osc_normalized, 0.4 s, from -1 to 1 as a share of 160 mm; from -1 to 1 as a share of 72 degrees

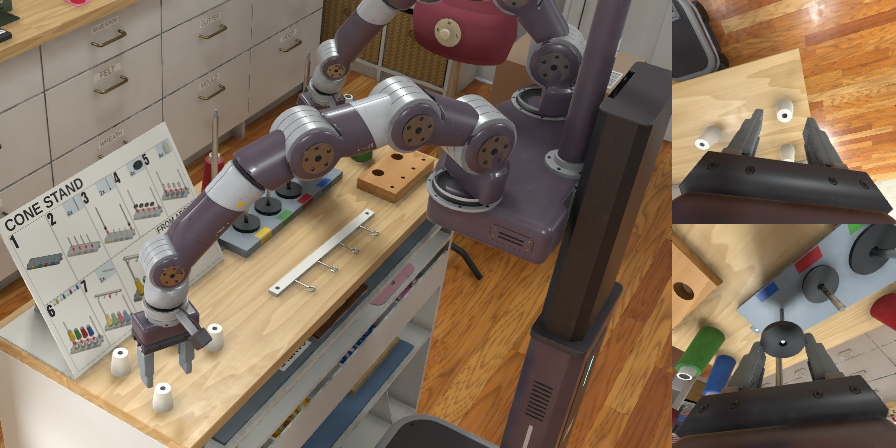R 529 -90 104, 24 -12 -96, 43 90 0, 55. L 349 630 67, 0 1 -100, 43 90 1, 57. Base. Camera -371 1495 1188, 37 -72 -59, -85 -51 9

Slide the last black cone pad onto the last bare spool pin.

[0.001, 0.001, -0.084, 0.000, 0.000, 0.000, -0.05, 0.000, 0.000, 0.000, 0.000, 0.000, 0.000, -0.22, 0.000, 0.000, 0.000]
